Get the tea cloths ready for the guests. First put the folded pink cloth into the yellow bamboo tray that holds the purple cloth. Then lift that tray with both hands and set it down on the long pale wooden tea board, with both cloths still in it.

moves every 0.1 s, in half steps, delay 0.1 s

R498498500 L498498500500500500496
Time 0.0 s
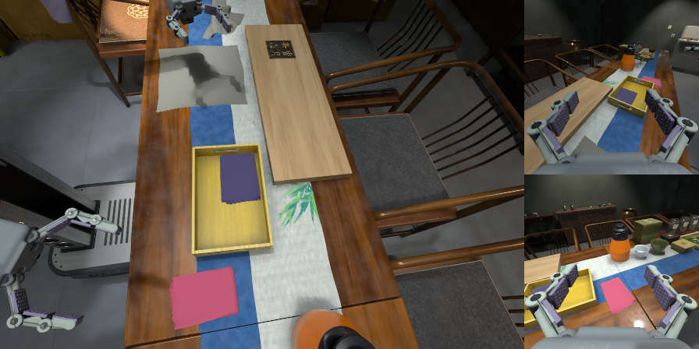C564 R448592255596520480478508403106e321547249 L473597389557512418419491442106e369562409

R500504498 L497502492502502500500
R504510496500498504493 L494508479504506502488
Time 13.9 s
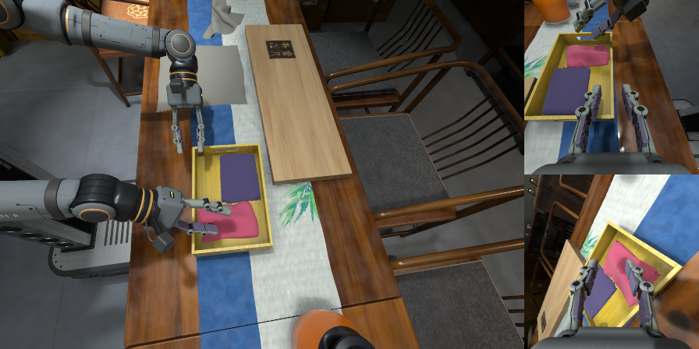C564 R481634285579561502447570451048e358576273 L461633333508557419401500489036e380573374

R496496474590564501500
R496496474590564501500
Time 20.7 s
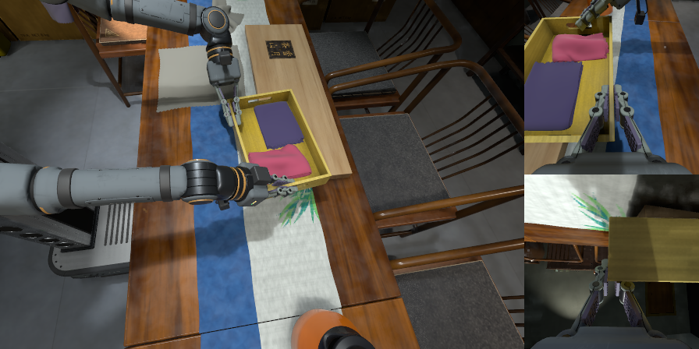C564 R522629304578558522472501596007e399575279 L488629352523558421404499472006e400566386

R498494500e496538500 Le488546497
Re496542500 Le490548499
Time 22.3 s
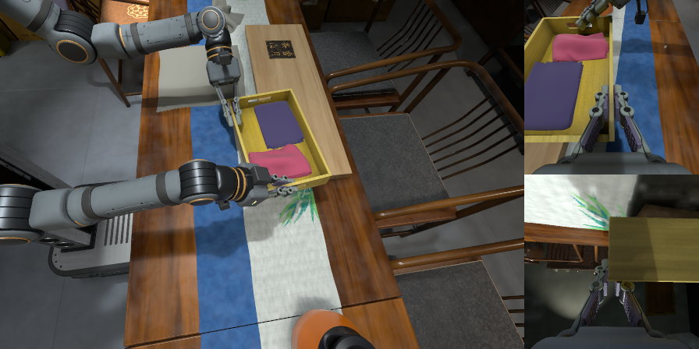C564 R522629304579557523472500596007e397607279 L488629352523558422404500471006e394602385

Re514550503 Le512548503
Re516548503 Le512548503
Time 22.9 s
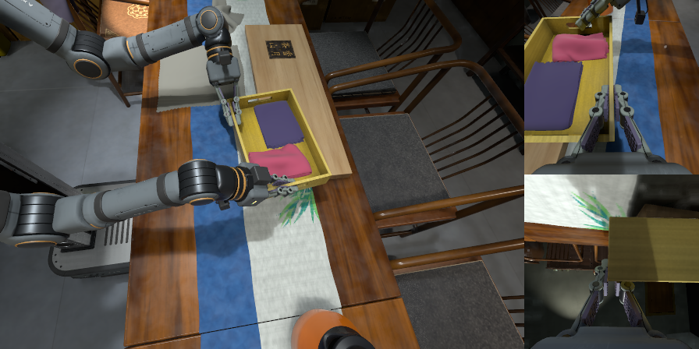C564 R522629304579557523472500596007e400620280 L488629352523558422404500471006e396614385

Re522546504 Le518546503
Re522546504 Le518544503
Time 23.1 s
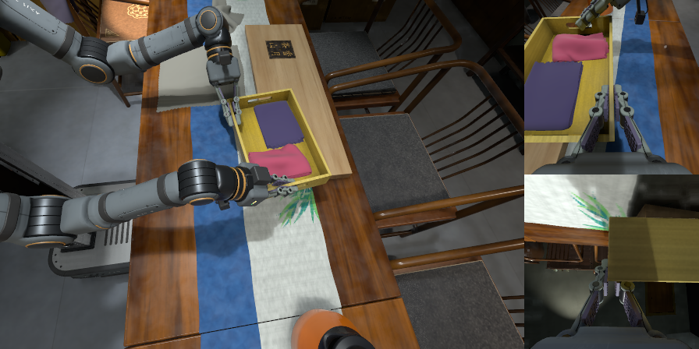C564 R522629304579557523472500596007e401624281 L488629352523558422404500471006e397618385

Re524544504 Le518544503
Re524544504 Le520542504
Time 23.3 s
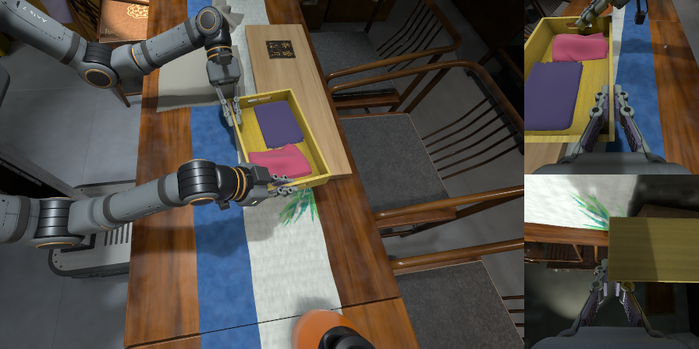C564 R522629304579557523472500596007e402627281 L488629352523558422404500471006e398621386

Re526544504 L498498500e520542504
Re524538504 Le518536503
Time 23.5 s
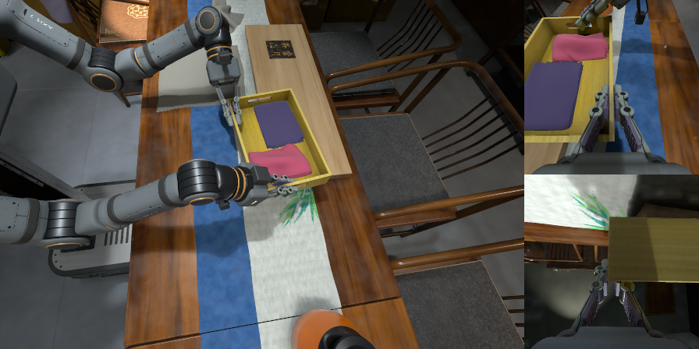C564 R522629304579557523472500596007e404631282 L488629352523558422404500471006e399625386

Re522532502 Le518532503
R498498500e518526501 Le516526501
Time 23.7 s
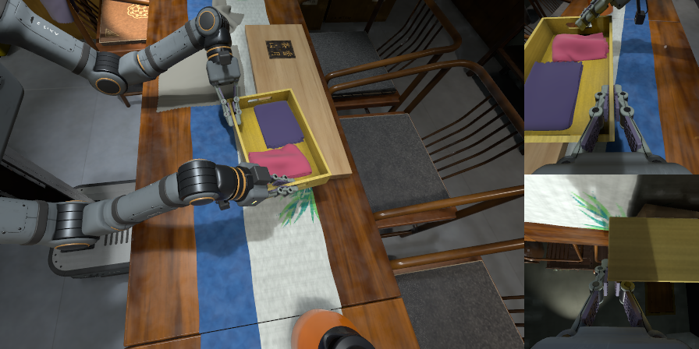C564 R522629304579557523472501596007e406635282 L488629352523558422404500471006e401628386

Re518524501 Le514522501
Re516520501 Le512520501
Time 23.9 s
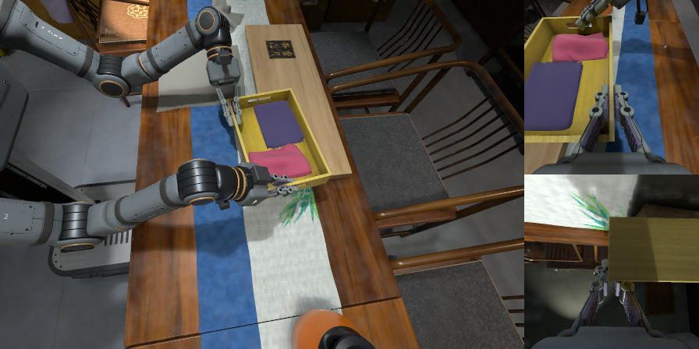C564 R522629304579557523472500596007e408638282 L488629352523558422404500471006e402632386

Re514518501 Le512516501
Re512516501 L496498498e510514501
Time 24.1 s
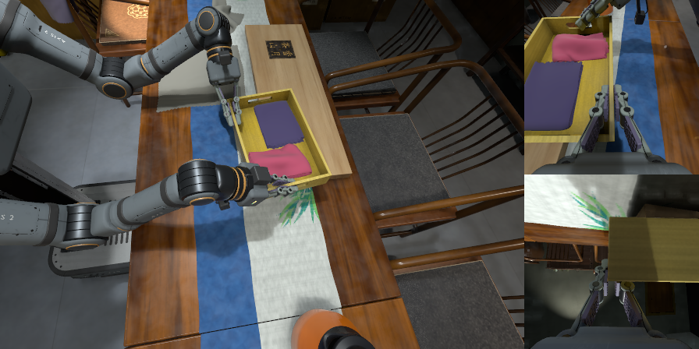C564 R522629304579557523472500596007e408639282 L488629352523558422404500472006e403633386

Le508512501
hold
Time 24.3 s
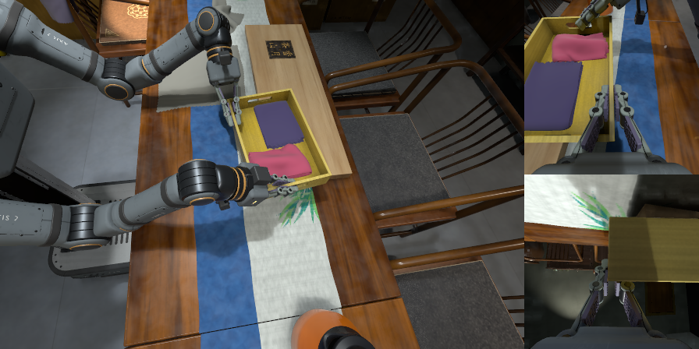C564 R522629304579557523472500596007e409640283 L488629352523558422404500471006e403634386

L498498500
hold
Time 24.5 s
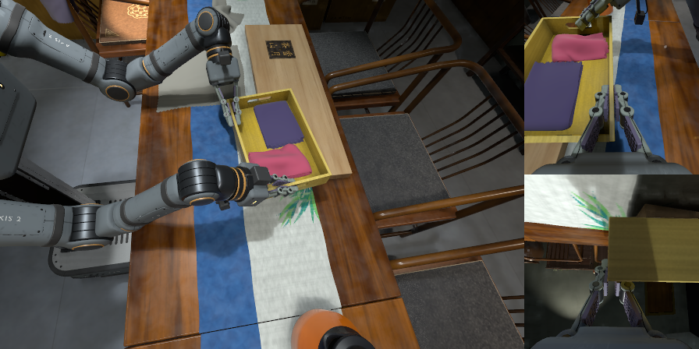C564 R522629304579557523472500596007e410641283 L488629352523558422404500472006e404635386

hold
R503502508 L506502506
R511506515 L515506515
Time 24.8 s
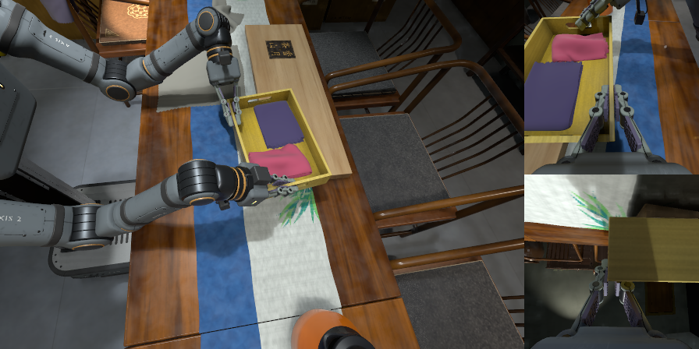C564 R522629305579557523472500596007e410641283 L488629352523558422404500472006e404635387

R524508528 L528508528
R533510537500502500500 L539510539500502498500
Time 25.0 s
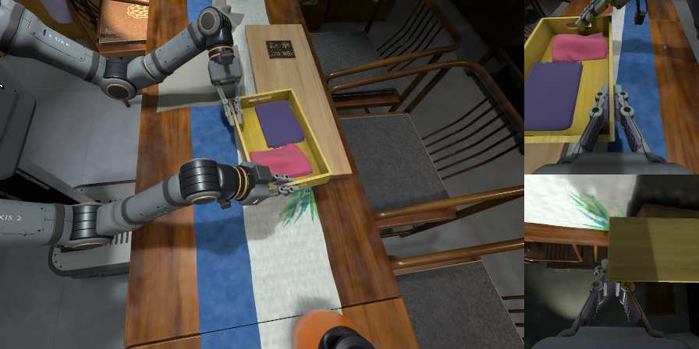C564 R524630306579557522472500596007e410640284 L490630354523558421404500472007e405634388

R544512550 L550512550500502498500
R552516556502504500500 L559516561500504498500
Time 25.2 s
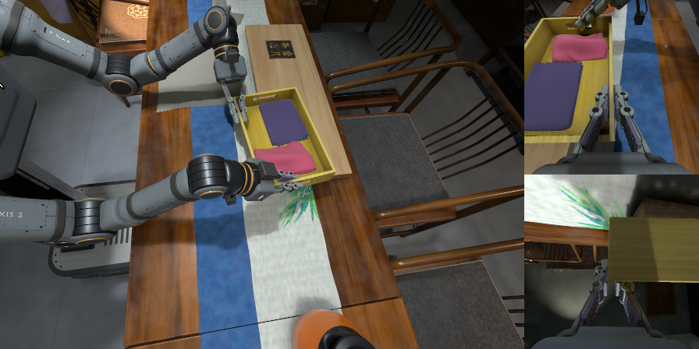C564 R526630309579558522473500596007e411640286 L493631356522557421404499473007e406632389

R559518565 L567518567
R561518567502504498500 L571520570502504498500
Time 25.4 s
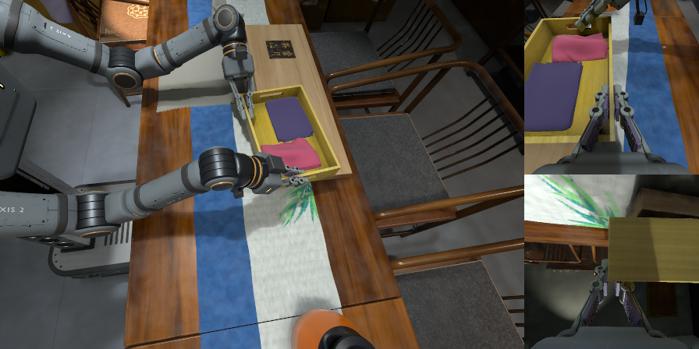C564 R531632313579558521474500596007e413637289 L498632361521557420403499474007e409629392

R557518563 L565520565502502498500
R548518554500502498500 L556520556
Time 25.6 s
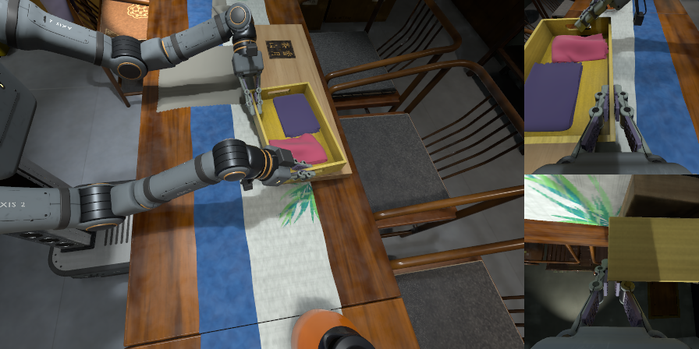C564 R536634318579558520475500597007e416634292 L504634367519557420403499476007e414622395

R537522541500502498500 L543522543502500498500
R526524530 L530524530
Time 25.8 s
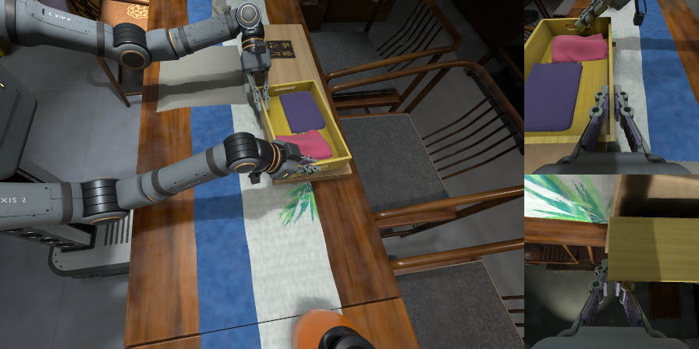C564 R540636323579558520476500597007e419630294 L508636372519557420403499476007e418615397

R517524519 L519524519
R509522513 L511522513
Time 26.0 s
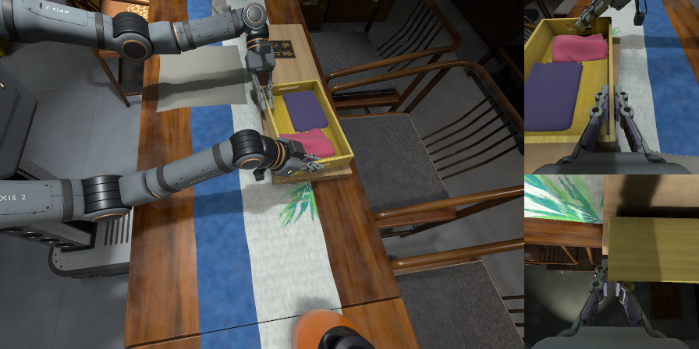C564 R543638325579558519477501597007e421628295 L511638374519557420403499477007e421608398

hold
L500506502
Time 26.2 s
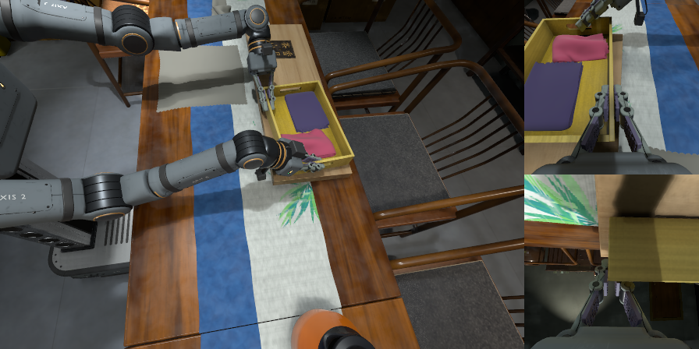C564 R544640326580558519477500597007e421627296 L512640375519557420403500477007e422604399

hold
hold
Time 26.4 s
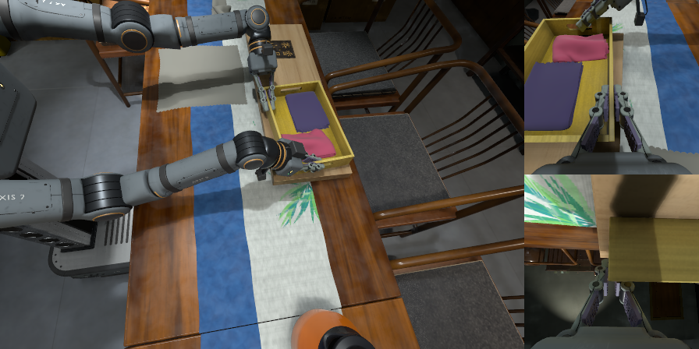C564 R544640326580557519477500597007e421627296 L513640376519557420403500477006e423602399

hold
hold
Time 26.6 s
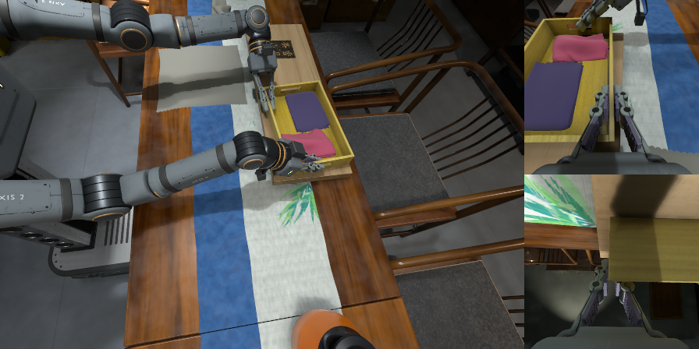C564 R544640326580557519477500597007e421627296 L513641376519557420403500477006e423602399

R498500502500500500529 L496502498502500500529
hold
hold
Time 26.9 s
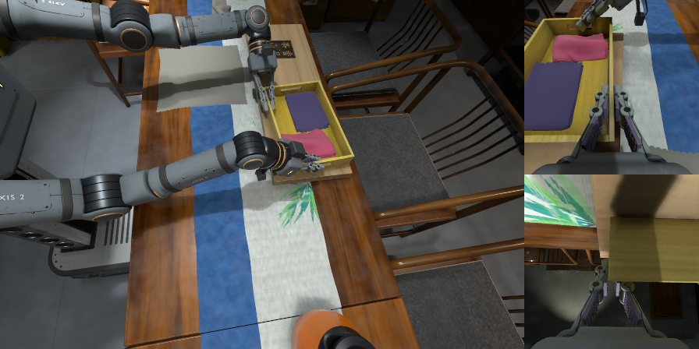C564 R544640326580557519477500597007e421627296 L513641376519557420403500477007e423602399

hold
hold
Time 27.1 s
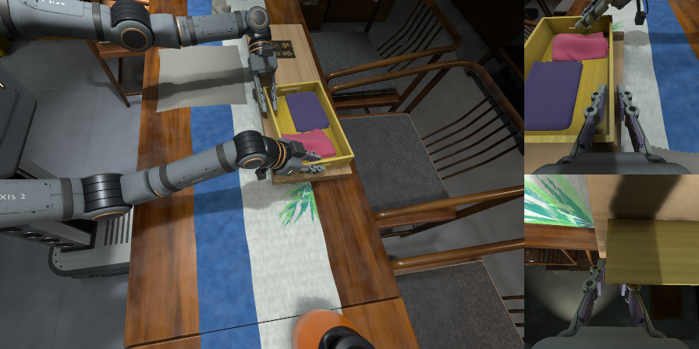C564 R544641327580557519477500597027e421627296 L513641376519557420403500477024e423601399

hold
hold
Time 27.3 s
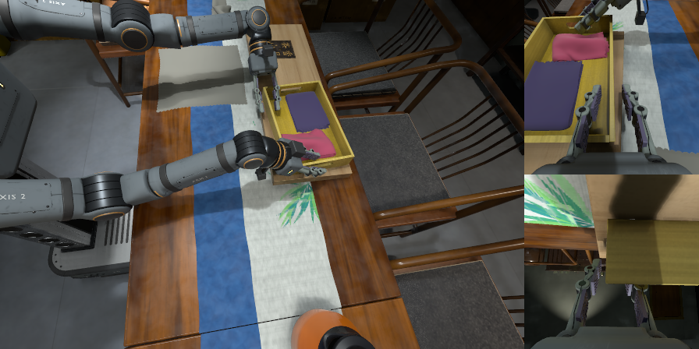C564 R544641327580557519477500597036e421627296 L513641376519558421403500477036e423601399

hold
R494492496 L494490502
R488482495500498500500 L491478507
R479464492500498500509 L488462519500500500509
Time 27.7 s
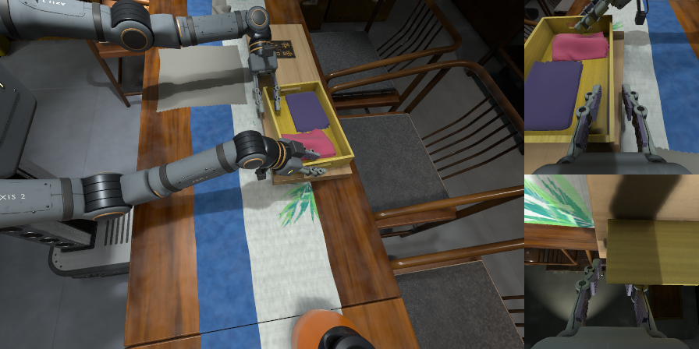C564 R544641327580557519477500597036e421627296 L513641376519558421403500477036e423601399

R467446487 L483444533
R453428480500498500534 L480430551500500500535
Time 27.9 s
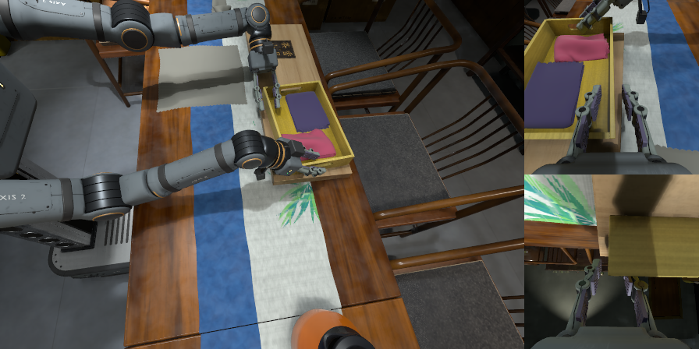C564 R543639326580557520476500597036e421628296 L513639377519558421403500477036e423602399

R440416471 L475418568
R436412467500496500540 L472418576500500500536
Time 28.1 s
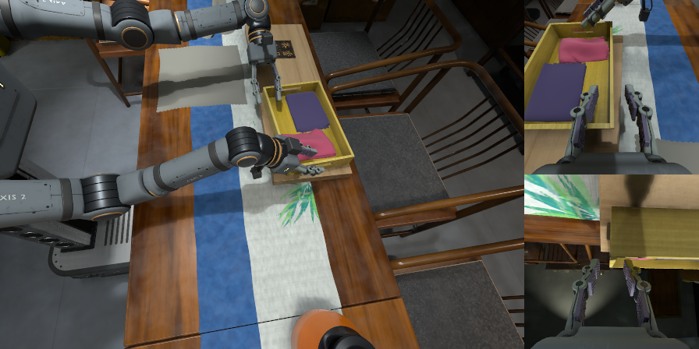C564 R540634325580557520476500597047e419629296 L512634380519558421403500477052e422602401

R438418467 L472424574
R448432474500498502522 L477438562498500500517
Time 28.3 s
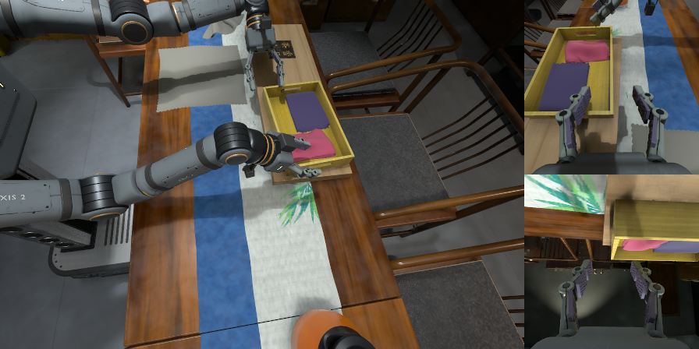C564 R534627322580557520475500597073e417631297 L510627387519558421403500476079e422600405

R462450479500498502500 L482452547
R475466486 L486468527
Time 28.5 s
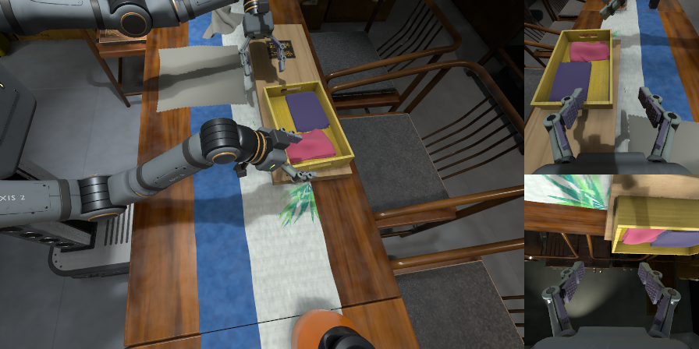C564 R530621320580557521474500597094e417632297 L508622393519558421403500476093e421596408

L491482513
hold
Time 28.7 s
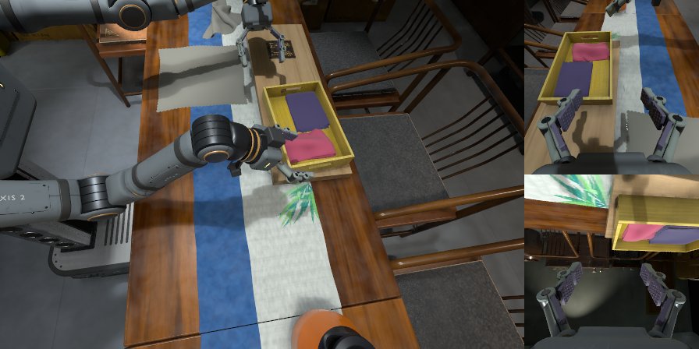C564 R527618319579557522474500596095e416632297 L507619396519557420403500476096e421594409

R496496498
hold
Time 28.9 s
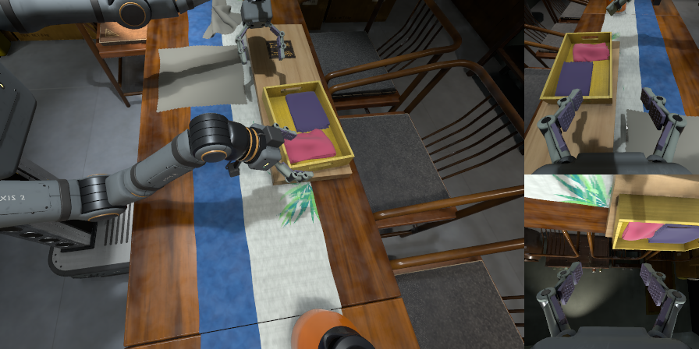C564 R527617319579557522474500596095e417632296 L507618397519557420403500476096e421593410

hold
hold
hold
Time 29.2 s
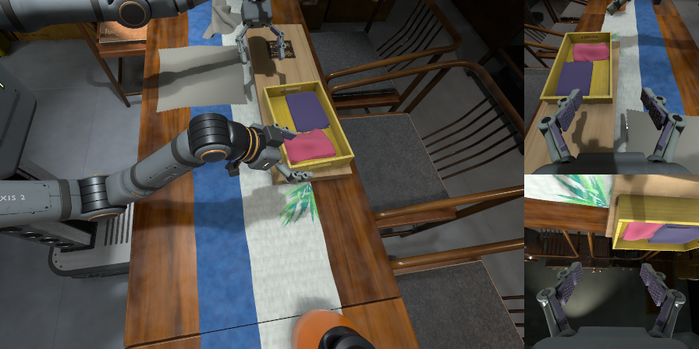C564 R527617319579557522474500596095e417632297 L507618397519557420403500476096e421593410

R498498498
R498498496
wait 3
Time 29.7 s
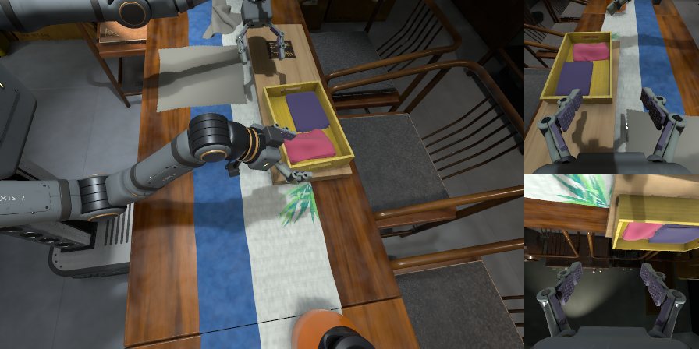C564 R527617318579557522474500596095e417632296 L507618397519557420403500476096e421593410

hold
hold
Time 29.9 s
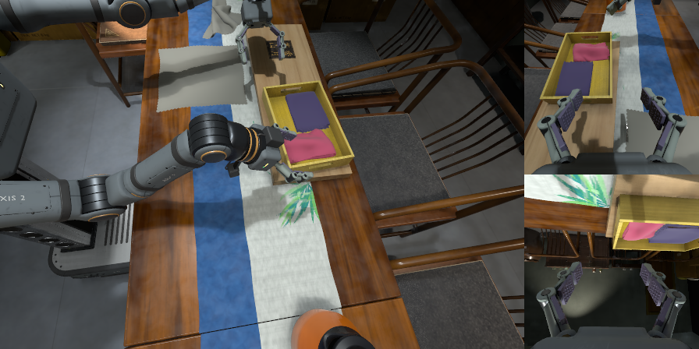C564 R527617318579557522474500596095e417632296 L507618397519557420403500476096e421593410

hold
hold
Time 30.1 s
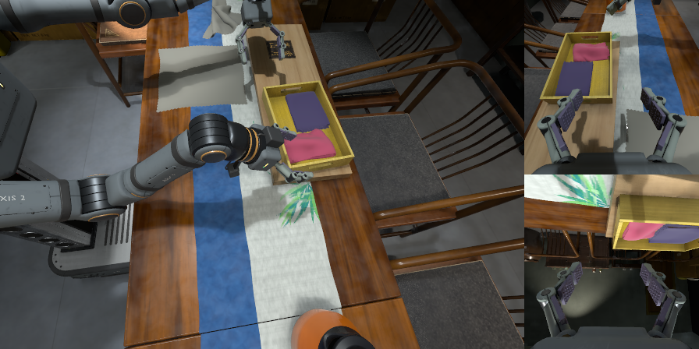C564 R527617318579557522474500596095e417632296 L507618397519557420403500476096e421593410

hold
hold
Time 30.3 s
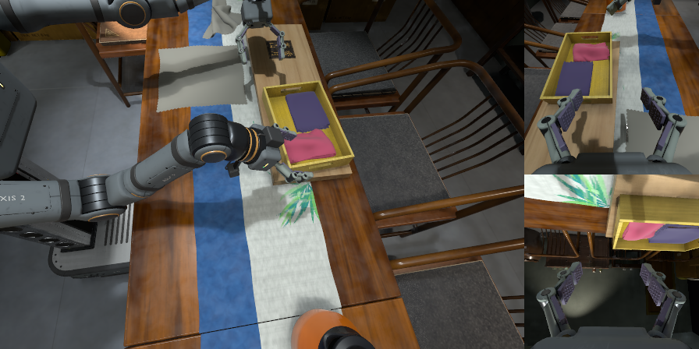C564 R527617318579557522474500596095e417632296 L507618397519557420403500476096e421593410

hold
hold
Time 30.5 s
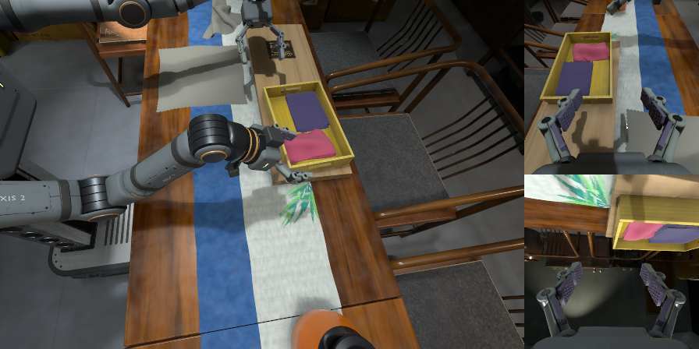C564 R527617318579557522474500596095e417632296 L507618397519557420403500476096e421593410

done
